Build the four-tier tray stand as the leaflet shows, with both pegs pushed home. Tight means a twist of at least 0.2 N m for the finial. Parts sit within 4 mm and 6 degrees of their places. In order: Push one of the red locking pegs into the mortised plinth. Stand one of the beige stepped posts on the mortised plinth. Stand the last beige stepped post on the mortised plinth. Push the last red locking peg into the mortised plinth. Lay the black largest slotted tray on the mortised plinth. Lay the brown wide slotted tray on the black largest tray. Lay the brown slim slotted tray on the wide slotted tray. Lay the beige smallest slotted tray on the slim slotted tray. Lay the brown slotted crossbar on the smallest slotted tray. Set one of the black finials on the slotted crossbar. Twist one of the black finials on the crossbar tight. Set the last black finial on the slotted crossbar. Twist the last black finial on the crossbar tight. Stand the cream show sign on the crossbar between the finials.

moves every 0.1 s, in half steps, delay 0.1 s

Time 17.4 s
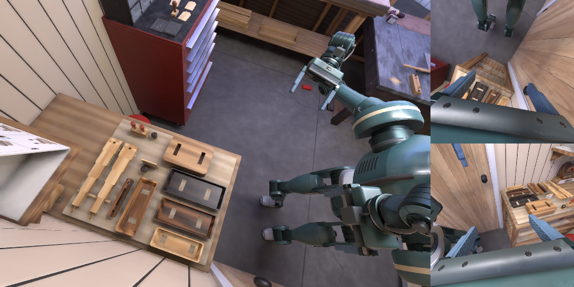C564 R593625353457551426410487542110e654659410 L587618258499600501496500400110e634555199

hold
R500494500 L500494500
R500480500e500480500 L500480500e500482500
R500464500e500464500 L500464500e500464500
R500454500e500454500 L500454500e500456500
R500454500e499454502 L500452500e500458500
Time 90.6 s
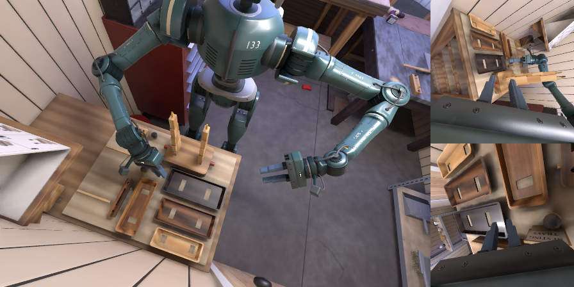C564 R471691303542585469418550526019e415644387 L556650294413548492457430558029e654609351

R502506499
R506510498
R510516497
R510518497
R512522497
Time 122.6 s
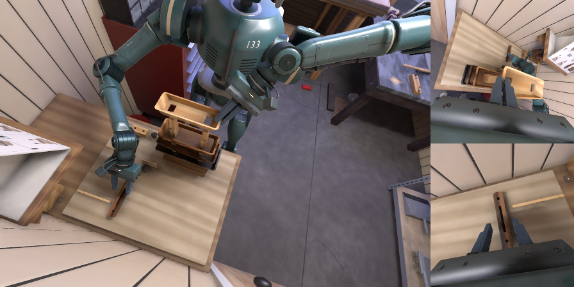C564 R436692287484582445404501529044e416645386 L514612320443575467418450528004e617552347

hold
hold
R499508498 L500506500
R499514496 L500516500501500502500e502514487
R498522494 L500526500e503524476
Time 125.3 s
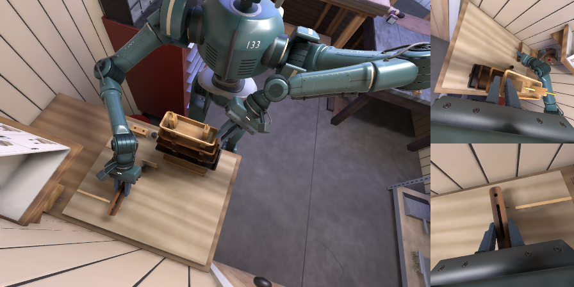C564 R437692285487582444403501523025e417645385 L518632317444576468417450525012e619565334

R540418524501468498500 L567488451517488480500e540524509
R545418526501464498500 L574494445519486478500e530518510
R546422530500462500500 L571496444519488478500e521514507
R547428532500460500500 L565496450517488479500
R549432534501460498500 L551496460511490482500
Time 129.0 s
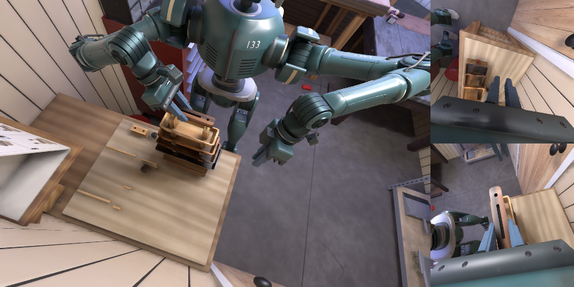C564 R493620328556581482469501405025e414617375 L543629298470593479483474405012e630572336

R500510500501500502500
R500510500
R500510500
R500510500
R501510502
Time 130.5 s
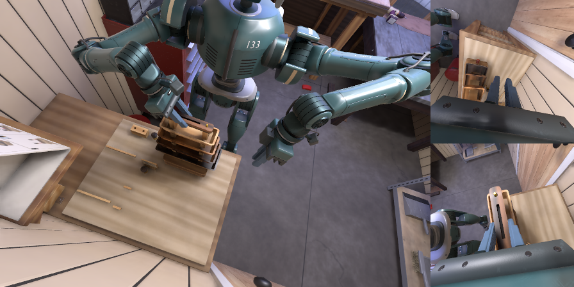C564 R493628327555582483469501405025e413622377 L543629298470593479483474405012e630572336

R500506500
hold
R500500500
R500500500500500500500
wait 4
R500500500500500500513
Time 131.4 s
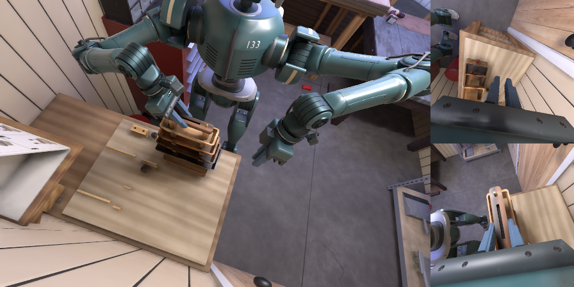C564 R493628328555581482469501405025e413622377 L543629298470593479483474405012e630572336

hold
hold
hold
hold
R498496501
R496488501
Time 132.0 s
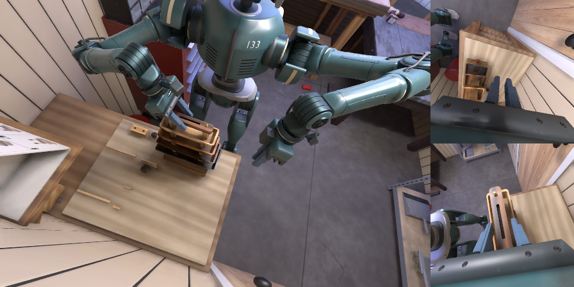C564 R493628328555581483469501405038e413622377 L543629298470593479483474405012e630572336

R492478502
R488470501
R484466494502506501500
R481466485503512503500
R478472475506518505500
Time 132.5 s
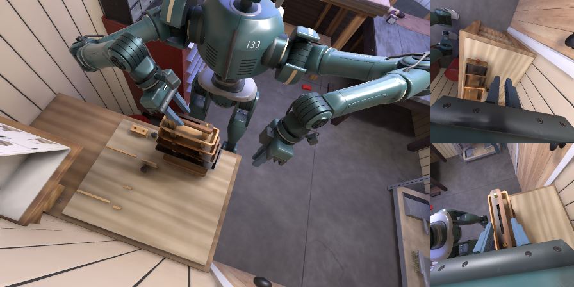C564 R491622327555582482467501405038e413619377 L543629298470593479483473405012e630572336

R474482466508526506500
R469496463510530505500
R462508463510532507500
R458522469512534507500
R452534477512536507504
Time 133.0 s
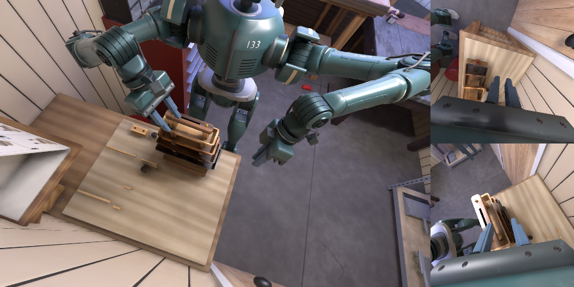C564 R483619319545586477446506416038e414613375 L543629298470593479483474405012e630572336

R447548484510534507500
R445558489510534507500
R446564493512534507500
R446570493512532507500
R449570490512532507500
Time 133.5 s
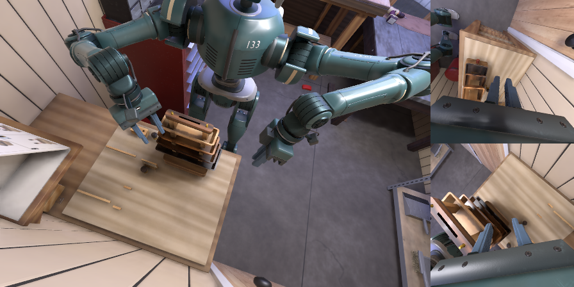C564 R468634314530592475420510441042e410617382 L543629298470593479483474405012e630572336

R453570489512534505500
R461568486512534505500
R466564485514534506500
R472564483514534506500
R478560481512534507500
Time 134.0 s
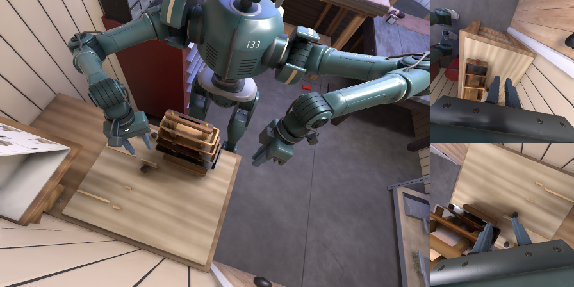C564 R457651311519596479406511467042e409621383 L543629298470593479483473405012e630572336

R483560486514532506500
R487562489514532506500
R490564495514534504500
R492566500514534504500
R492564502512530505500
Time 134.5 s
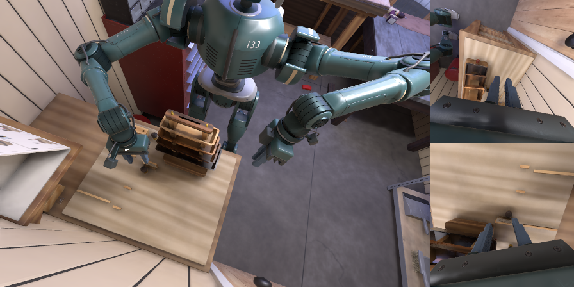C564 R453668308508599488400508500042e413626379 L543629298470593479483474405012e630572336

R492564507512528505500
R495556510512524505500
R497550511510520505500
R496536507507516502500
R497526505504512501500
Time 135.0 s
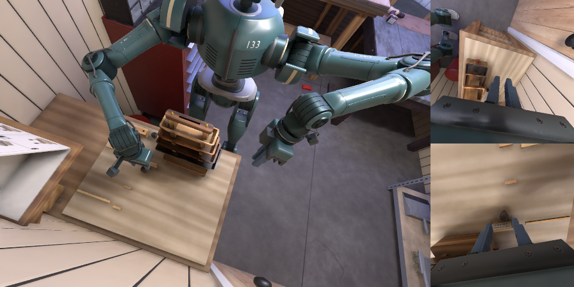C564 R451685309502600498403502525042e416632377 L543629298470593479483474405012e630572336

R499514504502506501500
R501506502
hold
hold
hold
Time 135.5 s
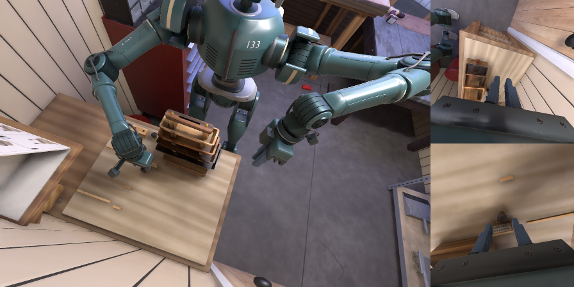C564 R451689310501600500405501530042e417633377 L543629298470593479483474405012e630572336

R500506500
R500512500
R500522500
R499526498
R499530498
R500530500
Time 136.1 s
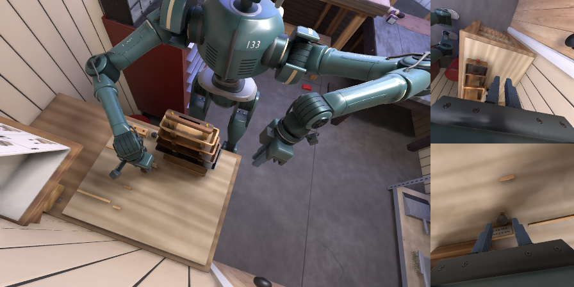C564 R451693310501600500405501530042e417635377 L543629298470593479483474405012e630572336

R500530500
R500526500
R500520500
R500514500
R500508500
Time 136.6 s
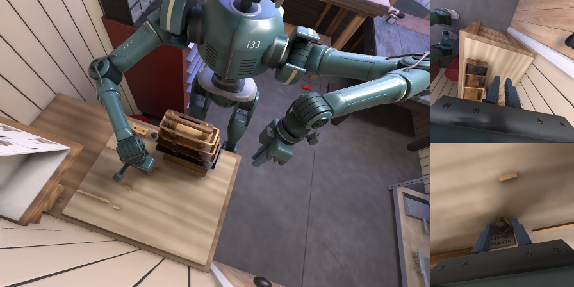C564 R451700310501600500405501530042e418638377 L543629298470593479483474405012e630572336

hold
hold
R500500500500500500460
R500500500500500500460
R500500500500500500460
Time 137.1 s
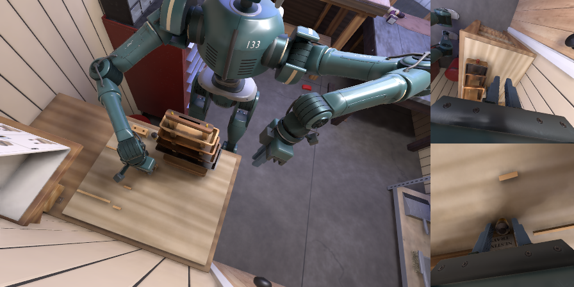C564 R451701310501600500405501530036e418638377 L543629298470593479483474405012e630572336

hold
hold
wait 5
R500492500
R502480499
R503464495
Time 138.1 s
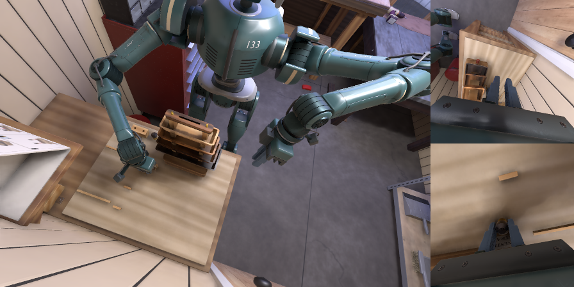C564 R451700310501600500405501530026e418638377 L543629298470593479483474405012e630572336

R508450491
R516432489502500499500
R524420491
R530410496502502501500
R536406502504502501500
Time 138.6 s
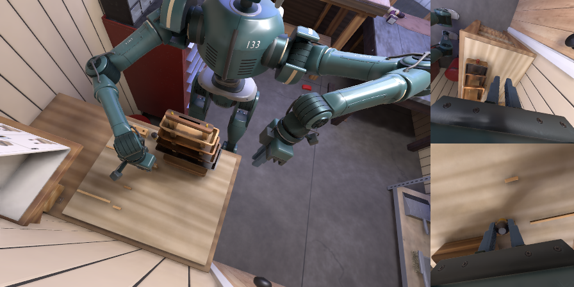C564 R454685308501600501405501530026e419632374 L543629298470593479483474405012e630572336

R540406509e509458474
R544404514502502501500e504438478
R545408518e503420480
R547408520502504499500e505406482
R550410515502504499500e514404483
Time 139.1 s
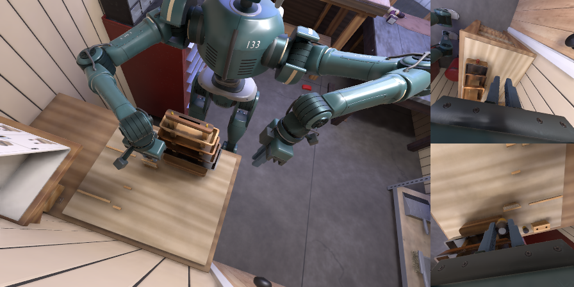C564 R466657311500600503405499532026e420612367 L543629298470593479483474405012e630572336

R552410506500504500500e524410483
R556408498500506500500e534418480
R557414494500506500500e544420479
R562418490500506500500e550430479
R566424489498508499500e554430484
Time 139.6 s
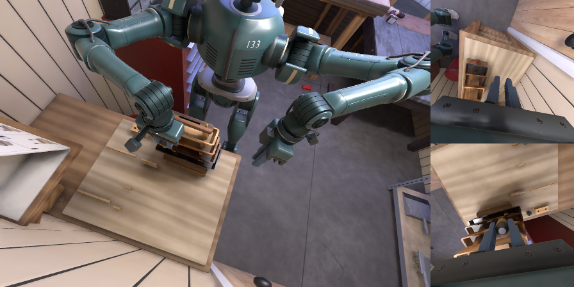C564 R479635312500600504407498536026e428593363 L543629298470593479483473405012e629571336

R570434498498510499500e551438489
R572444510496510499500
R566462518496510499500
R556476521498508499500
R539486520500506500500
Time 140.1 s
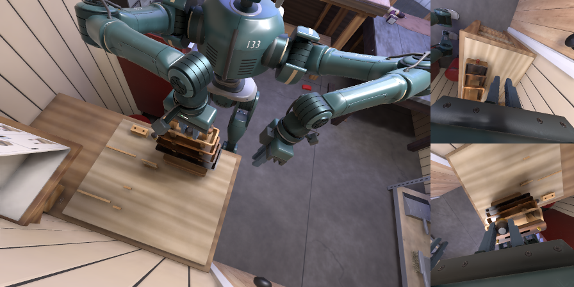C564 R498619313500600501410500545026e441579359 L543629298470593479483473405012e630571336

R525492516500504500500
R513496509
hold
hold
hold
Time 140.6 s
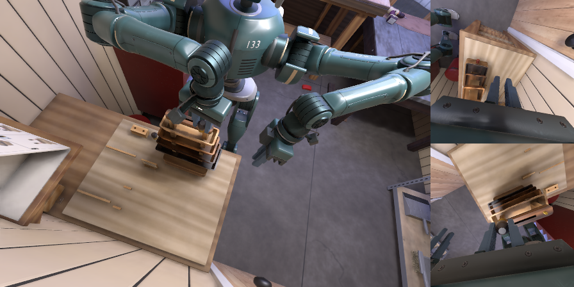C564 R504617316500600501412500547026e444577359 L543629298470593479483474405012e630572336

hold
hold
hold
hold
R500502500
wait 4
R501500502
R504500505
R506500507
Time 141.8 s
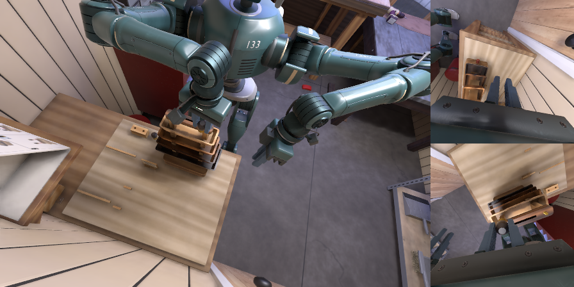C564 R504617317500600501412500547026e444577359 L543629298470593479483474405012e630572336

R507500508
R507502508
R505502509
R505500509
R507500508
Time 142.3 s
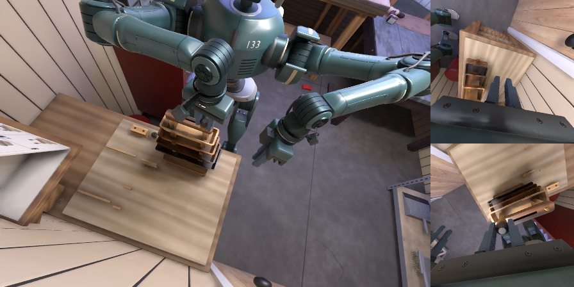C564 R505617319500600501412500547026e444577359 L543629298470593479483474405012e630572336

R507502508
R507502508
R505500509499500498500
R505502509
R504504507
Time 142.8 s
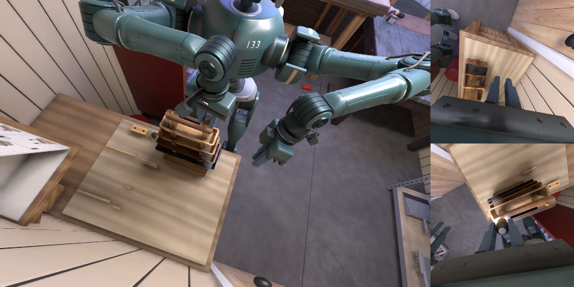C564 R507618321501600501412501547026e444577359 L543629298470593479483474405012e630572336

R504506505
R503508503
R502508501
R500510500
R500510500
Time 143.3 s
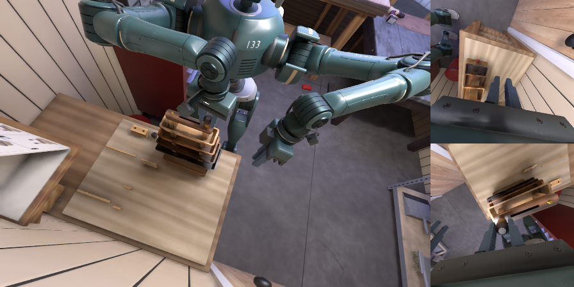C564 R508619323501600501412501547026e443577359 L543629298470593479483474405012e630572336

R500510500
R500508500
hold
R500500500
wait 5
R500500500500500500512
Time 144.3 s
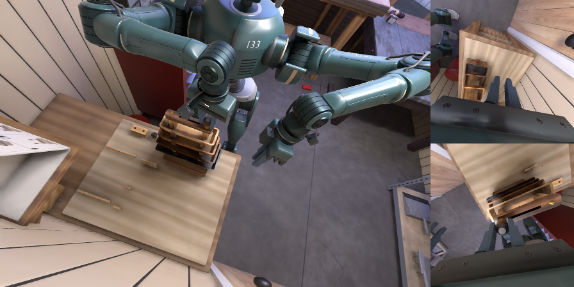C564 R508621323501600501412501547026e443578359 L543629298470593479483474405012e630572336

R500498500
R500492500
R500482500
R500472500
R497464503500498500500 L498500501
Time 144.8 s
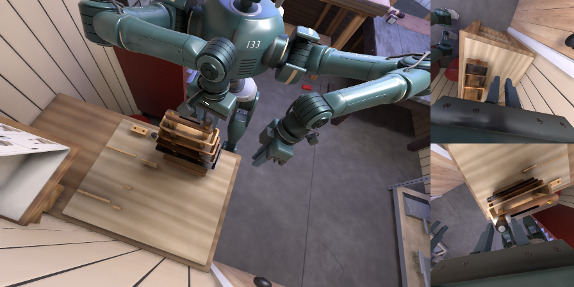C564 R508619323501600501412501547038e443577359 L543629298470593479483474405012e630572336

R491464513498492499500 L488494508501502498500
R483466521494486495500 L476484517504504493500
R472476531492480494500 L460474528507504490500
R462490540492474494500 L448468536509504487530
R455504546490468493500 L441464540508506485500
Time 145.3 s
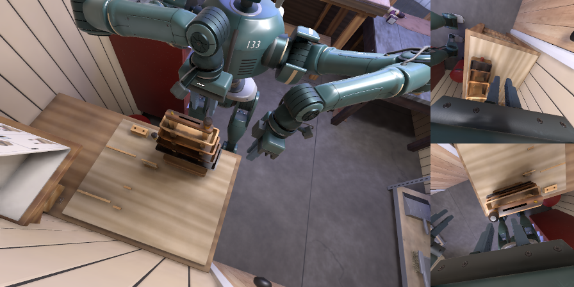C564 R503610328504600497407505536038e438575363 L537625303475595484479478405012e624567335

R449518548487466491500 L436460544510506485500
R444532545488466493500 L434456546510506485500
R443542539490466495504 L436456546510506485500
R444548537490466493500 L439460543510506485500
R445554533488466493500 L441468540509506487500
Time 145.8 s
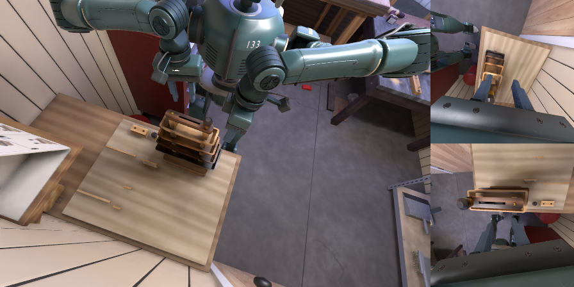C564 R489618340514598488401515504041e418584376 L520614315489599494471491405042e602557333

R446558530488466495500 L445478535507506488500
R451558525488466495500 L453486526505504490500
R456560519488466495500 L468496518504502493500e452492508
R458560514488466495500 L480502510503502495500
R462560511488464495500 L491502505
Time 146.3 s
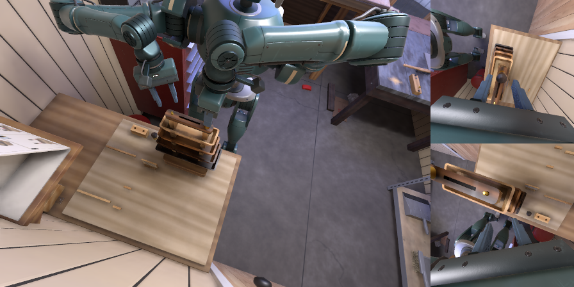C564 R475635347526595482407519467042e402603399 L507610323499600500467500406042e582553334

R465558508488464495500
R470558504488466495500 L499500498
R473556501488466495500
R477556498488464495500
R480556495486464496500
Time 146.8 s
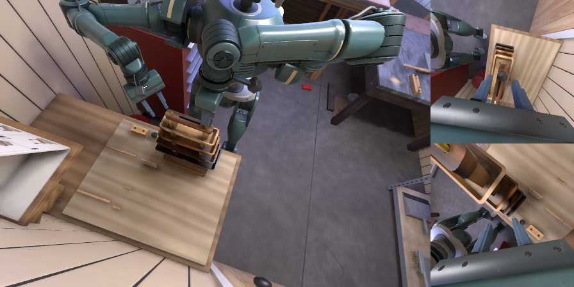C564 R467649349536591482422519440042e399611413 L507610323499600500467500406042e582553334

R484556494487466498500
R484556494489466497500
R484556494489466497500
R484558494486464496500
R482560497486464496500e500508508
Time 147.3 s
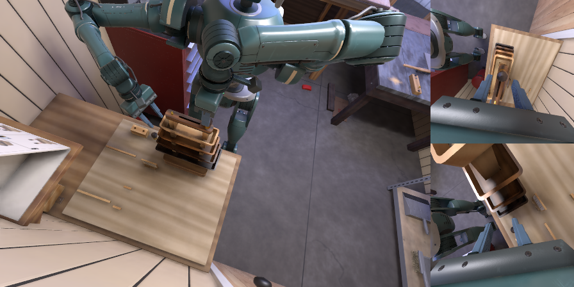C564 R463666347546587485449512415042e399617420 L507610323499600500467500406042e582553334

R480562502489464497500
R476564505489466499500
R474564510489468499500
R472560512491472498500
R475550514493478498500
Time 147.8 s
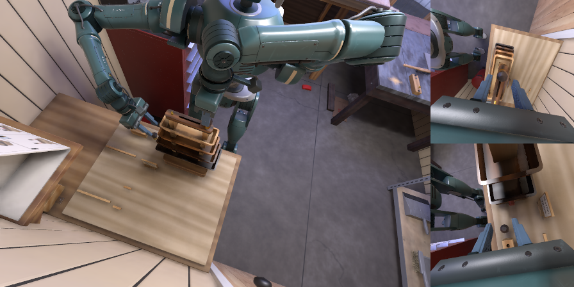C564 R457681348552585490475504403042e399619421 L507610323499600500467500406042e582553334

R482536509494484500500
R490522507496490499500
R495512504498494501500
hold
hold
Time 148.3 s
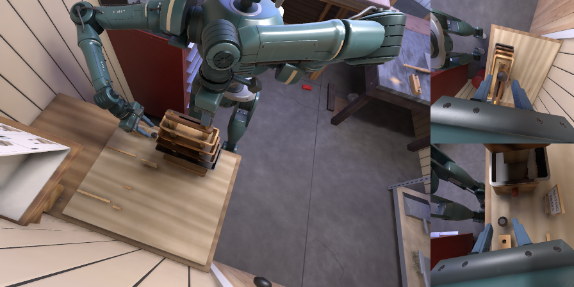C564 R453689350553584493486501401042e399621422 L507610323499600500467500406042e582553334

R500498500
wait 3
L500508500
L500514500
L500522500
L500528500502498499500
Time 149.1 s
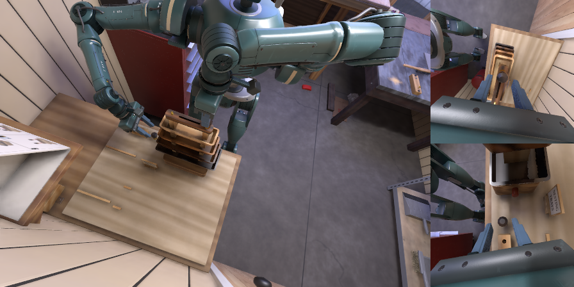C564 R453688350553584493486501401042e399621422 L507612323499600500467500406042e581553334

L500532500
L500530500
L500524500
L500516500
L500508500
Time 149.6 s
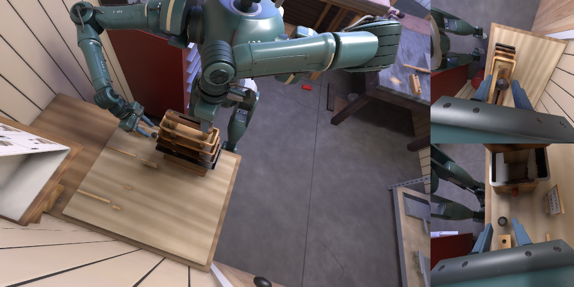C564 R453688350553584493486501401042e399621422 L507619323500600501467501405042e581555332

hold
hold
L500500500500500500460
L500500500500500500460
L500500500500500500460
L500500500500500500467
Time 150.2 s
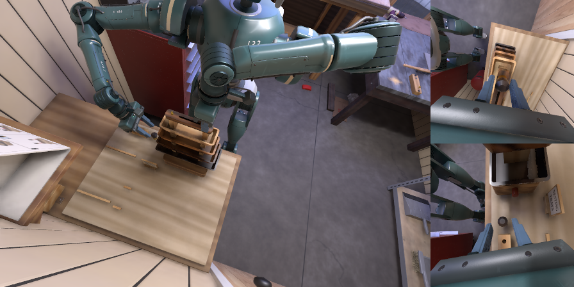C564 R453689350553584493486501401042e399621422 L507620323500600501467500405028e581556332

hold
hold
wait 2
L500500500500524500500
L500500500500566500500
L500500500501596502500
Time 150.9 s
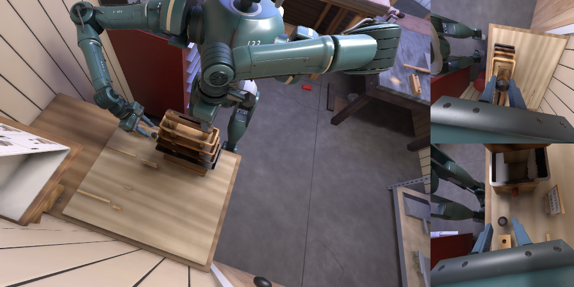C564 R453689350553584493486501401042e399621422 L507620323500600501447500415025e581557330

L500500500501606502500
L500500500500606500500
L498500501498606501500
L498500501499606502500
L500502500501608502500e501524483
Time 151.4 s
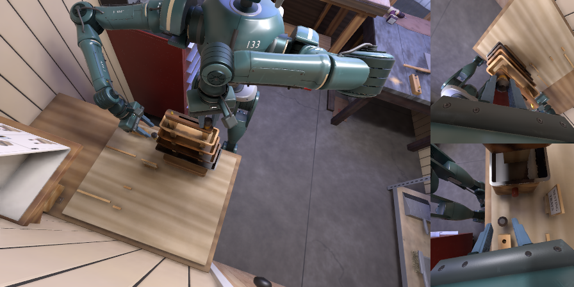C564 R453689350553584493486501401042e399621422 L507620322500600500400500498026e582566323

L500502500501606502500
L498502501500606500500
L498502501500606500500
L498502501501606502500
L500502500501606502500
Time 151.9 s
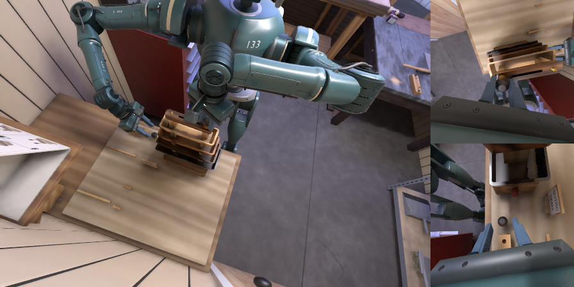C564 R453689350553584493486501401042e399621422 L507620322499600500444500583025e582573319

L501502502501606502500
L499502502501606502500e497522490
L498502501500606500500
L498502501500606500500
L500502500500608500500
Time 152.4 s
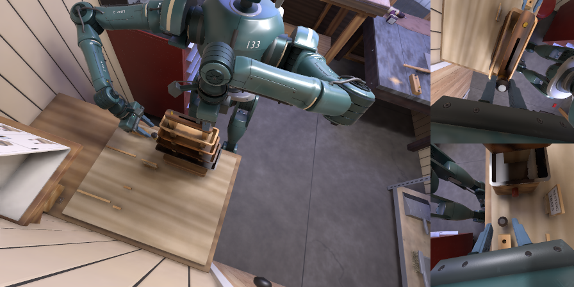C564 R453689350553584493486501401042e399621422 L507620322499600500538501592025e581580316

L500502500500608500500
L500502500501606502500e496516493
L498502501501606502500e502496501
L499502502500606500500
L499502502500606500500e500502500
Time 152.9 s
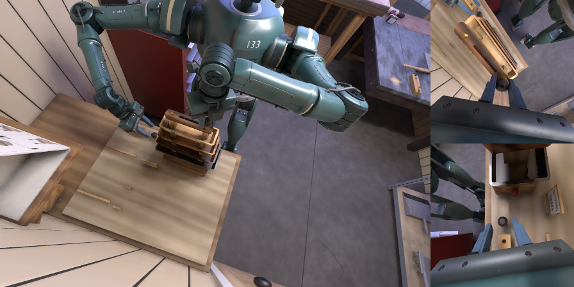C564 R453689350553584493486501401042e399621422 L507620322499600500596501527025e580582315

L500502500501606502500e502496501
L500502500501606502500
L500502500501606502500e502500499
L498502501501608502500e502496501
L498502501501606502500
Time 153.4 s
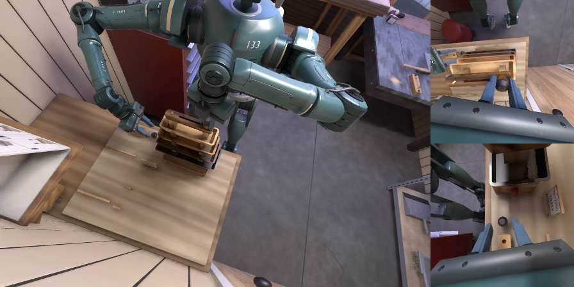C564 R453688350553584493486501401042e399621422 L507620322499600501575501434025e580582315

L498502501501582502500
L498502501501540502500
hold
hold
hold
R502506499 L500502500500454500510
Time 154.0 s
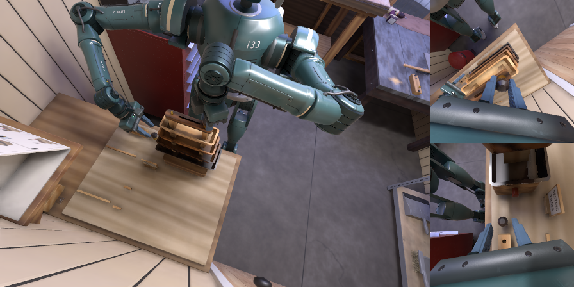C564 R453688350553584493486501401042e399621422 L507620322499600500537501407025e579584314

R504512499 L500502500500408500508e508480506
R506518500 L500500500500390500500
R508522500 L500500500500388500500
R510528499 L500500500500388500500e507474510
R508528500 L500500500500390500500
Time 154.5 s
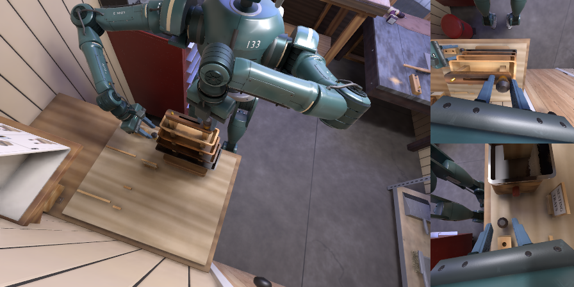C564 R455692350554584493486501401042e399622420 L507620323499600500590501457033e581580316

R508526498 L500498500501390502500
R508524500 L500500500501388502500e508474512
R506520500 L501500498500388500500
R504514499500500500460 L500500500502388499500
R502508499500500500460 L500498500502388499500e501470518
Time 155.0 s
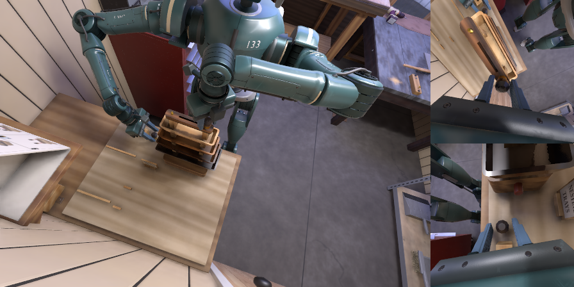C564 R457699350554584493486501401042e400625418 L507620322499600500583501556033e582573319

R500502500500500500460 L500500500500390500500
R500500500500500500467 L500500500500390500500
L500500500500390500500
L501500498499388498500e498466523
L500498500500390500500
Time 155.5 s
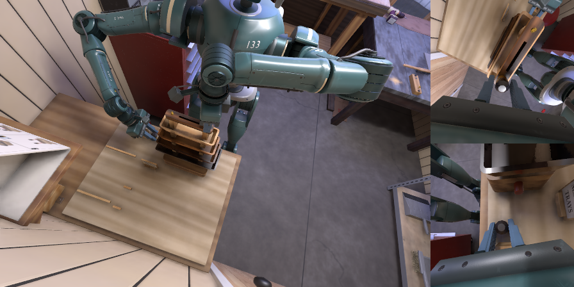C564 R457700350554584493486501401026e400626418 L507620322499600500493500600033e583566324

L500498500500390500500
L500500500502390499500
L500500500500388500500e492466531
L500500500500390500500
L501498502500390500500
